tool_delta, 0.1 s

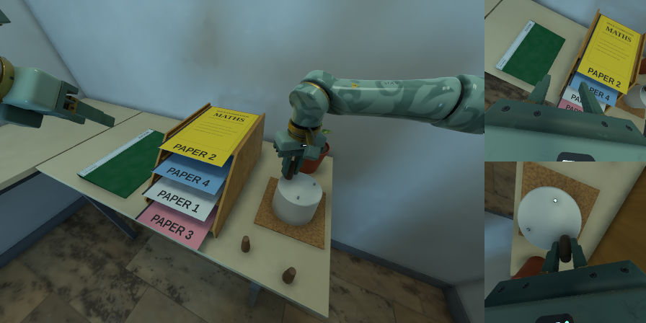R 137 331 323, -2 100 0, -99 -2 -16, 22. L -296 154 291, 9 76 64, 99 2 -15, 55. Base. Head -9 43. Camera 468, 0 68 74, 100 0 0

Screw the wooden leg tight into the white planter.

R500500505500500548478 L500500501 B500500500
